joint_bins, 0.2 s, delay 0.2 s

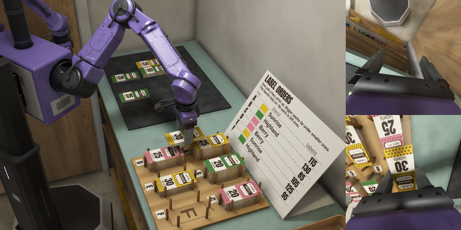R joints 137 8 -82 115 69 -73 -53, 194 -610 964, 1 1 -100, 57 82 1, 57. L joints 168 16 31 141 -19 -48 51, 310 130 934, 0 0 -100, 26 97 0, 94. Torso joints 693. Base. Camera -640 -1158 1831, 64 46 -62, 58 -81 0

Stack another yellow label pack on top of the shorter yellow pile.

135 149 112 117 125 128 112 127 128 128 128 128 128 128 128 255 128 128 128 128
